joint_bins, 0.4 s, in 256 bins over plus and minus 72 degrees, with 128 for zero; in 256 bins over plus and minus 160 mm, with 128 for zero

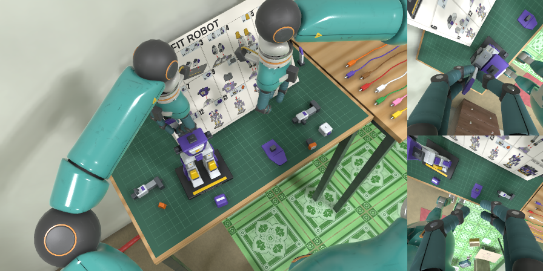R joints 140 68 -75 100 -62 105 -49, 464 -147 254, 0 0 -100, 45 -89 0, 19, tips 0 -18 146, 12 17 147, -12 17 147. L joints 141 48 -79 80 -70 101 -87, 541 56 237, 7 2 -100, -87 -49 -7, 1, tips 0 10 145, 12 -9 146, -12 -8 146. Torso joints 351. Base. Camera 142 137 898, 46 -16 -88, -52 -84 -12

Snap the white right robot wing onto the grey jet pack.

128 145 119 135 126 122 176 37 128 128 128 128 128 128 128 128 128 129 129 129 126 129 130 126 28 128 129 128 128 127 128 128 127 128 129 128 128 128
